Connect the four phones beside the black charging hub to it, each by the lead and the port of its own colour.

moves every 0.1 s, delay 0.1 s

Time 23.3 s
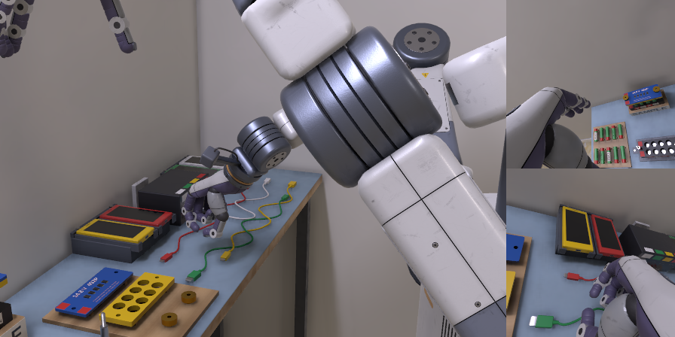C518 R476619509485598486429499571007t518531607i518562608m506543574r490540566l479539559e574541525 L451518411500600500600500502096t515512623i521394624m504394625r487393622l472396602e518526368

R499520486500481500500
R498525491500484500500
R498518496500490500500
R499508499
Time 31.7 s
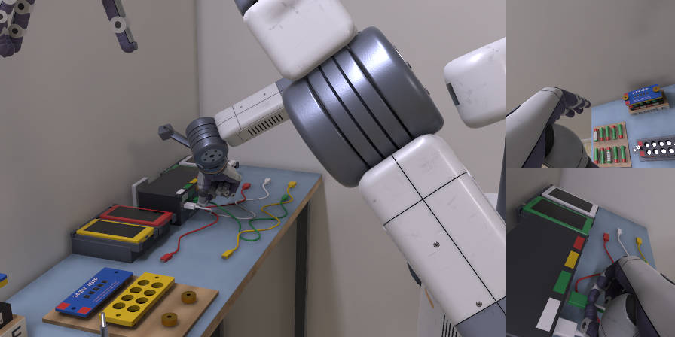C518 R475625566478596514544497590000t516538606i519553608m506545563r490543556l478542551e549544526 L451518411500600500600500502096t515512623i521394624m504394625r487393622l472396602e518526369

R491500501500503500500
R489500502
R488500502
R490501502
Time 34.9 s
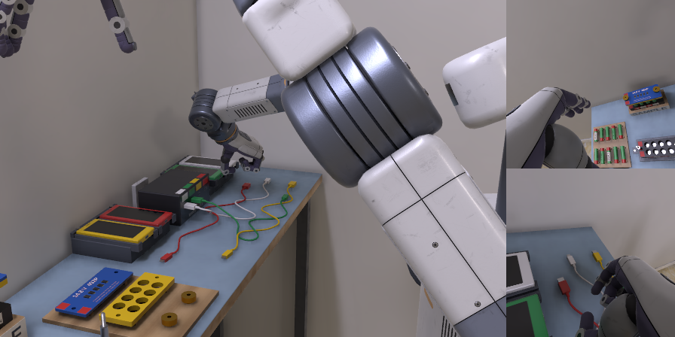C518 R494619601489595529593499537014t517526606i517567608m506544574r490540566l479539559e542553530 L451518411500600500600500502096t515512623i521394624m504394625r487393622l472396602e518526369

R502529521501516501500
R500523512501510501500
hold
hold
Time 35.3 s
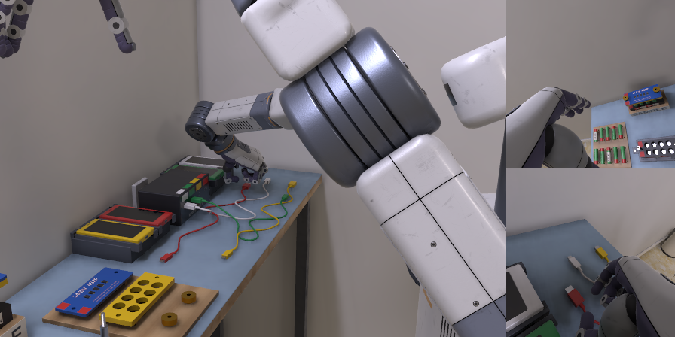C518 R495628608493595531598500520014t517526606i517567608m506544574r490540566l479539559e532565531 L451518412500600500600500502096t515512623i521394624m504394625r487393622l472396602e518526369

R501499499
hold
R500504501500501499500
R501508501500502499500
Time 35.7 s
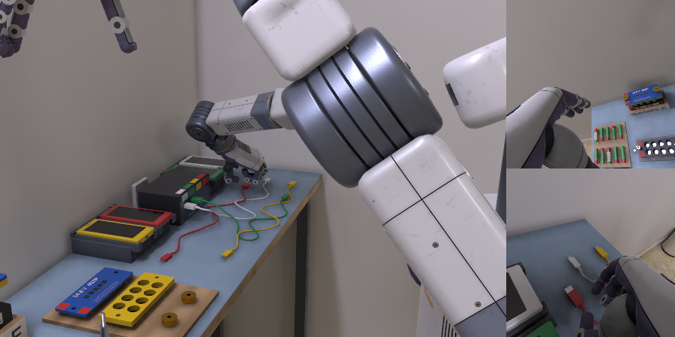C518 R496628608493595532598500520014t517526606i517567608m506544574r490540566l479539559e532565531 L451518411500600500600500502096t515512623i521394624m504394625r487393622l472396602e518526369

R501511502500503499500
R500513503
R499513503
R500511502
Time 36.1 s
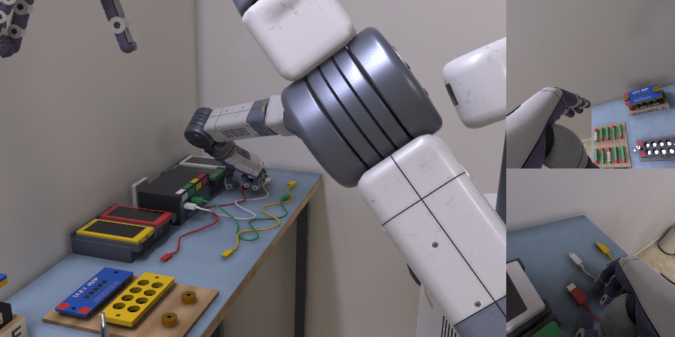C518 R496633609495595532599499517014t517526606i517567608m506544574r490540566l479539559e529568531 L451518411500600500600500502096t515512623i521394624m504394625r487393622l472396602e518526369

R500508500
hold
hold
R500504501500500500500
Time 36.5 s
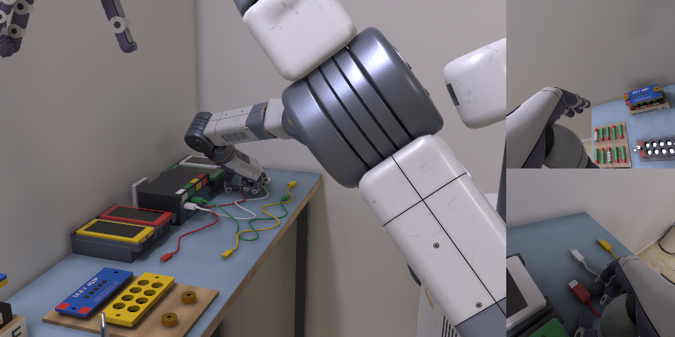C518 R496634609495595532599500517014t518527606i517567607m506544574r490540566l479539559e528570531 L451518411500600500600500502096t515512623i521394624m504394625r487393622l472396602e518526369

Rt499504500i500495500
hold
hold
Rt500503501i501496501
Ri501496501
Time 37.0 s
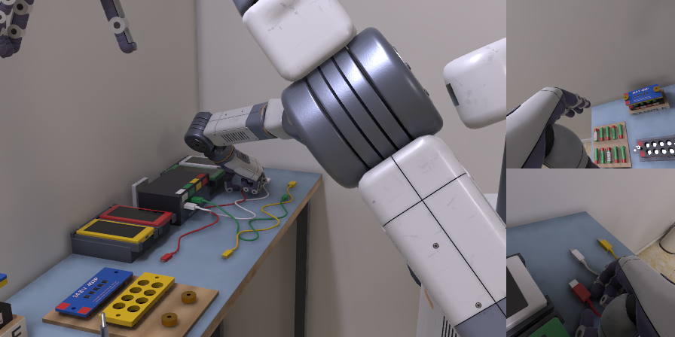C518 R496634609495595532599500517009t518530606i518563607m506544574r490540566l479539559e529570531 L451518411500600500600500502096t515512623i521394624m504394625r487393622l472396602e518526369

Rt500499500i500500501
Rt500501499i500497498
Rt500505498i501495497m500500497r500500497l500501498
Rt500507498i501493497l501500497
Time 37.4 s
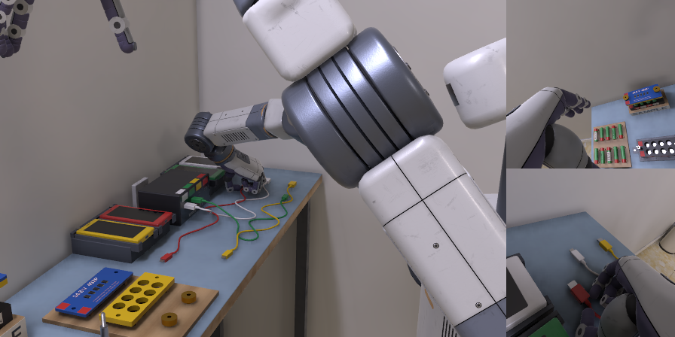C518 R496634609495595532599500517007t518531605i518560607m506544574r490540566l479539559e529570531 L451518411500600500600500502096t515512623i521394624m504394625r487393622l472396602e518526369

Rm500500497r500500497l501501497
R501502502t500504500i500496500m500500497r500500497l501501498
R500501504t500503500i500497500m500500497r500500497l500500498
R500502506t500503500i500497500m500500497r500500497l500500498
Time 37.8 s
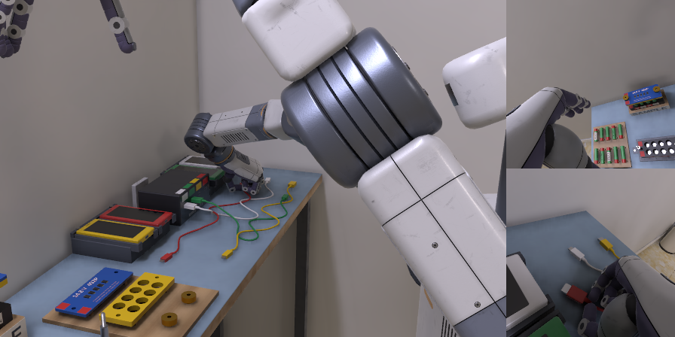C518 R496635609495595532599500517000t518537604i519554605m507544570r490540562l479540556e528570531 L451518411500600500600500502096t515512623i521394624m504394625r487393622l472396602e518526369

R499502507t500502500i500498500m500500497r500500497l500500498
R499502506t500501501i500499501m500500497l500501498
R499502504t500500501m500501498r500501499
Ri500500501m500501500r500502500l500501500
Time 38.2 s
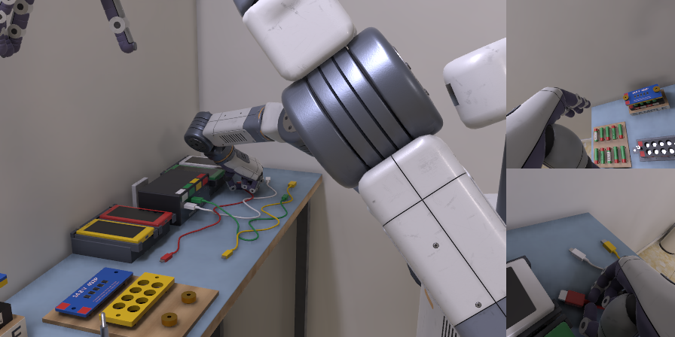C518 R496635611495595532599500517000t518538604i519554606m507544566r490540559l479540553e526573531 L451518411500600500600500502096t515512623i521394624m504394625r487393622l472396602e518526369

Rt500500501m500500502r500501501l500500501
Rm500499503r500500502l500499502
Rt500502500i500498500m500499503r500500503l501499502
Rr500500501
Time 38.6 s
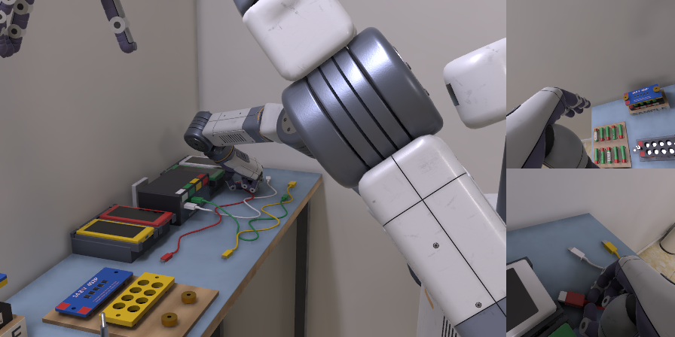C518 R496635612495595532599500517000t518537605i519554607m507544567r490541559l478540554e526573531 L451518411500600500600500502096t515512623i521394624m504394625r487393622l472396602e518526369

Ri500497499
Rt501503499m500501499
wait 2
R500504501t500502500m500500501
R500505501t500501500i500501500m500500502r500500502l500500502
R499505503t500499501i499504501r500499505l500500503
R499505506t500498501i499505501m500500502
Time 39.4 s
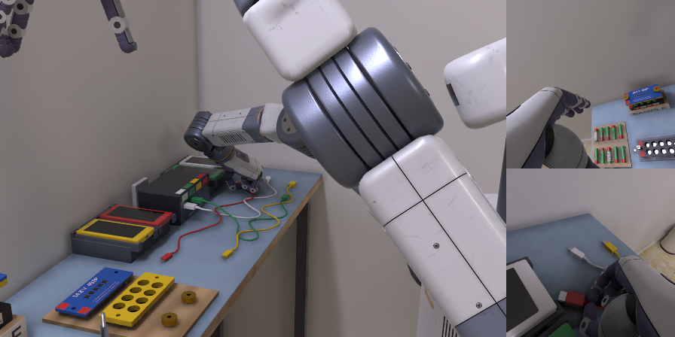C518 R495635612495594532599500517000t517538605i519554607m507544569r491541562l479540556e526573531 L451518411500600500600500502096t515512623i521394624m504394625r487393622l472396602e518526369

Rt500497502i499505502m500500502
Rm500500502l500500501
Rt500503502i500497502m499500504l500499502
hold
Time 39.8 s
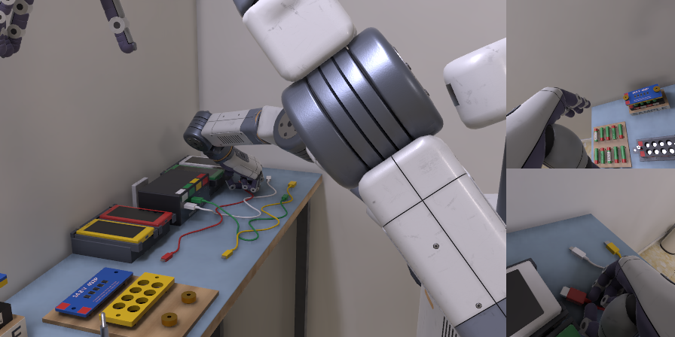C518 R495635613495594532599500517000t517538605i519557607m507544571r491540566l479540558e525575531 L451518411500600500600500502096t515512623i521394624m504394625r487393622l472396602e518526369

R500505502i500496501
Rt500503500i500501500m500500501
Rt500504500
hold
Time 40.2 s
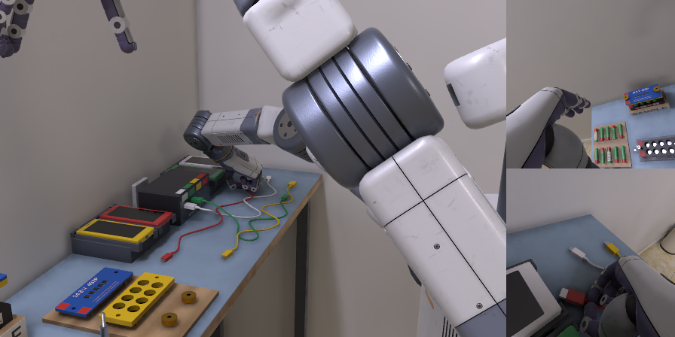C518 R495634613495594532599500517000t517540606i519556608m506544574r491540566l479539560e524575531 L451518411500600500600500502096t515512623i521394624m504394625r487393622l472396602e518526369

hold
hold
Rt500503500
Rt500501500
Ri500498499m500500499l500500499
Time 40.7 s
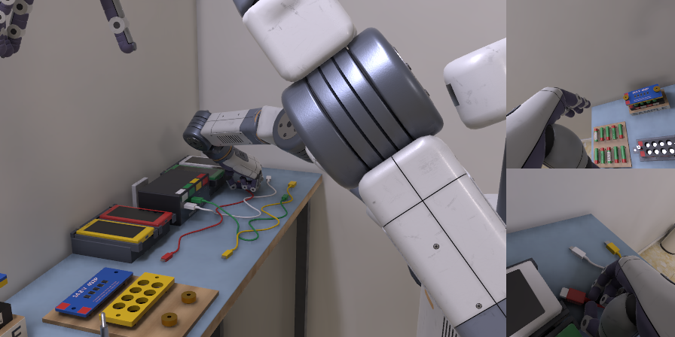C518 R495634613495594532599500517000t517541606i519557608m506544574r491540566l479539560e524575530 L451518411500600500600500502096t515512623i521394624m504394625r487393622l472396602e518526369

Rt501502498i501496498m500500497r499500498l500500498
Rr500500497l501500497
Rt501503499m500500497r500500497
Ri500497499m500500497r500500497l501501498
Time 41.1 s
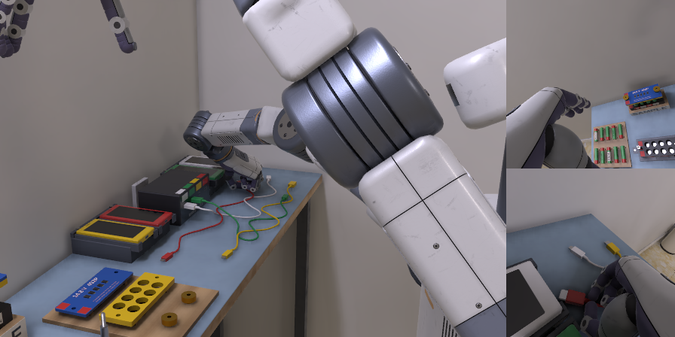C518 R495635613495595532599500517000t517540605i519556607m506544572r490540563l479539557e524575531 L451518411500600500600500502096t515512623i521394624m504394625r487393622l472396602e518526369

hold
Rt501505499i500496499m500500497r500500497l500500498
hold
R500501501t501506498i501495498m500500497r500501497l500500498
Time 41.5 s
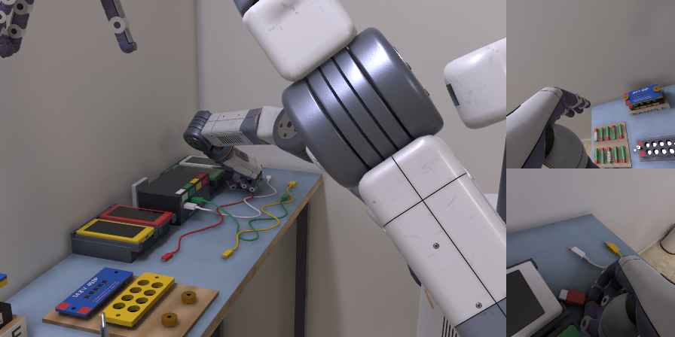C518 R495634613495594532599500517000t517540605i519556607m506544568r490540560l479540555e524575531 L451518411500600500600500502096t515512623i521394624m504394625r487393622l472396602e518526369

R500498500
R500493499m500500497r500501498l500501498
R500488497500499500500m500500497
R500482491500495500500t501503499i501497499m500501498r499501498l500501498
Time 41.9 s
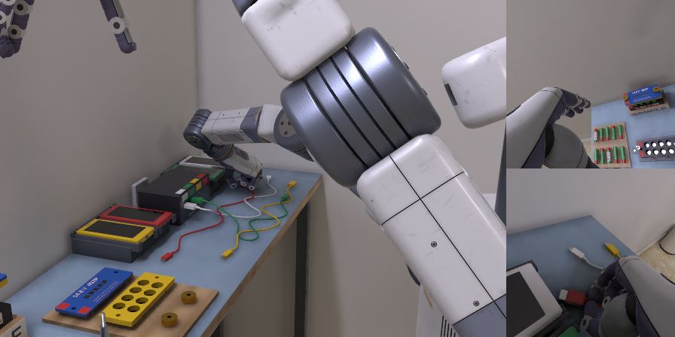C518 R495633613495595532599499517000t517541606i519556607m506544565r490541558l479540553e525574531 L451518412500600500600500502096t515512623i521394624m504394625r487393622l472396602e518526369

R500478485500491500500i500498499m500501500r499502499l500501499e524465503
R498482480499487500500m500500501r500501500l500501500e529464502
R497490478499484500500i500497499m500500502r500500501e530470502
R495496477498482500500m500500501r500500501e530476502
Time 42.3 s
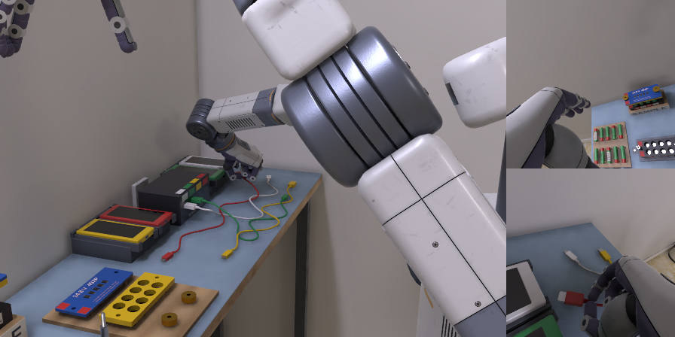C518 R494626607491595530595500530000t518540606i519556607m506545564r490542557l478541552e533563531 L451518411500600500600500502096t515512623i521394624m504394625r487393622l472396602e518526368

R494499477499482500500t501505497i501496498m500500499r500501500e527480501
R494499477499482500500t501506497i501495498r500501499l500500499e524483500
R495499477499482500500t500503498i500497499e523485499
R495499477498482500500t500504497e521486498
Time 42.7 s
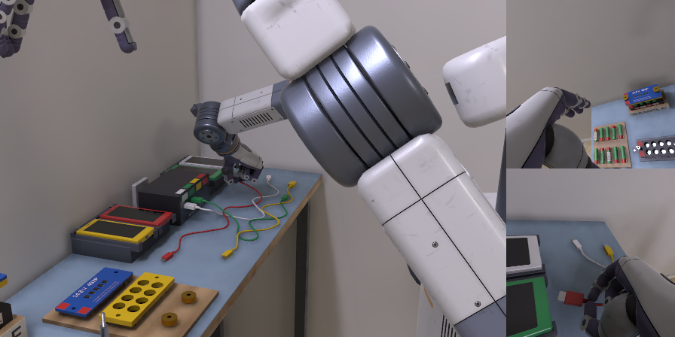C518 R491625597484595526585500553000t518540607i519555607m506544564r490543557l478541552e544554531 L451518411500600500600500502096t515512623i521394624m504394625r487393622l472396602e518526368

R495501477498482500500t500503498m500500501l501500501
R494501477498481500500r500499501
R494500477499481500500m500500502
R492502477499482500500r500499501l500499501
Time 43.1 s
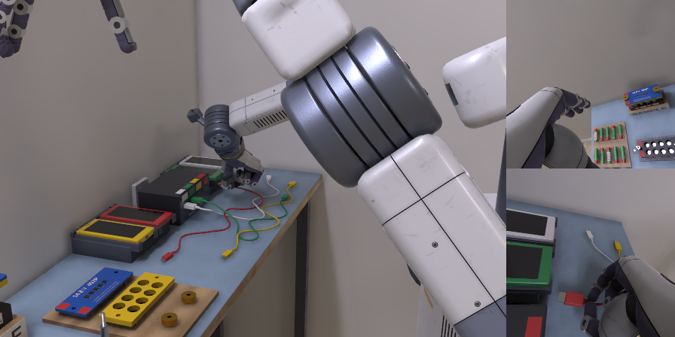C518 R489625588478596519569502573000t518540607i519555608m506544564r490542557l478541552e552549530 L451518411500600500600500502096t515512623i521394624m504394625r487393622l472396602e518526369

R491504479499484500500
R494504486499490500500r500500501
hold
hold
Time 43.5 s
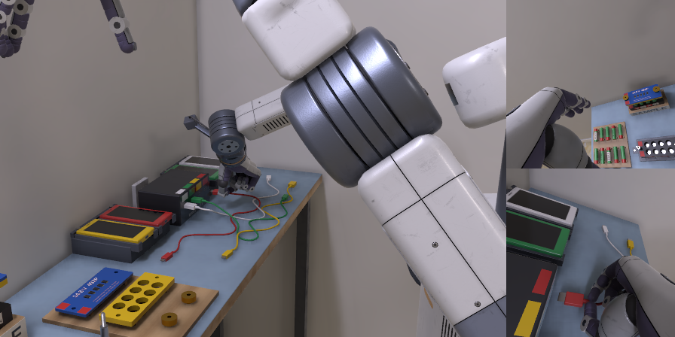C518 R486626581475596514554502584000t517540607i519555608m506544566r490542558l478540553e557547530 L451518411500600500600500502096t515512623i521394624m504394625r487393622l472396602e518526369

hold
R498498500501500503500
R496496500502500505500
R495496500502500505500
R495498501
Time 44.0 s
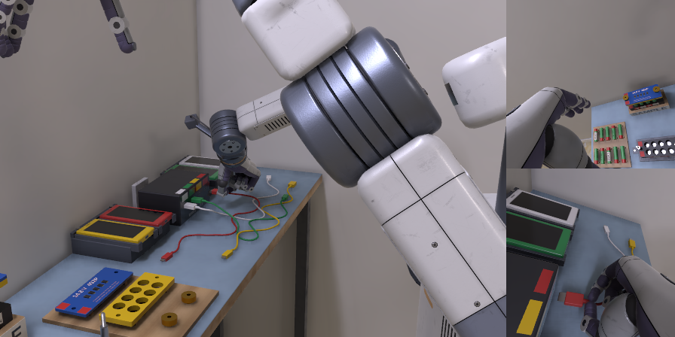C518 R485626581472595515554503584000t517540607i519555608m506544566r490542559l478540553e558547530 L451518411500600500600500502096t515512623i521394624m504394625r487393622l472396602e518526369

R495500502
R494500502
R492500502
R491500502
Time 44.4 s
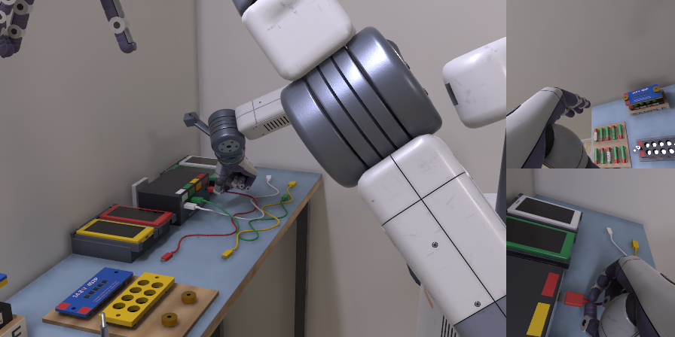C518 R483625582470594516554503584000t517540606i519555608m506544566r490542559l478540553e557548530 L451518411500600500600500502096t515512623i521394624m504394625r487393622l472396602e518526369

R492500502t501504498i501496498
Rt502505497m500500499r500501499l501501499
Rt503506497i501494497m500500498r500501498
Ri501494496l500501498
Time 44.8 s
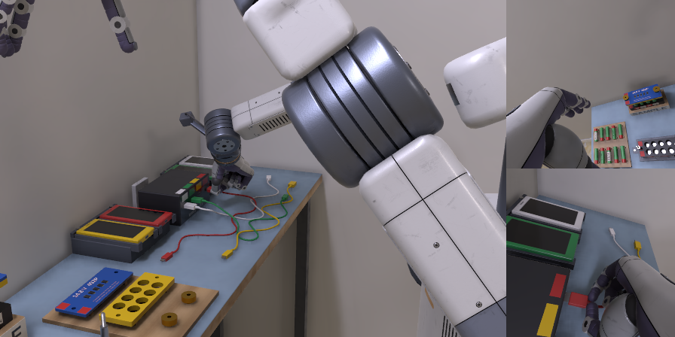C518 R481625582470594516554503584000t515540606i519556608m506544565r490542558l478541553e555549530 L451518411500600500600500502096t515512623i521394624m504394625r487393622l472396602e518526369

R497501501t503507497i501493496
R495501501500501500500m500501499r499500499
R492500502500504500500
R490500503500506500500
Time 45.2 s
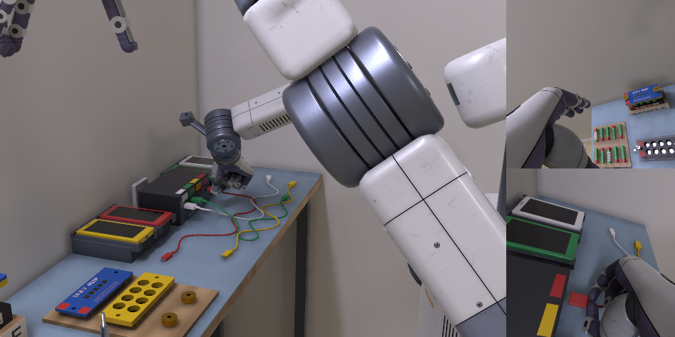C518 R481625582470594516555503584000t515541606i518556608m506545564r490543557l478542551e555549530 L451518411500600500600500502096t515512623i521394624m504394625r487393622l472396602e518526369

R488501503500505500500
R488502502
R488500503500501500500
hold
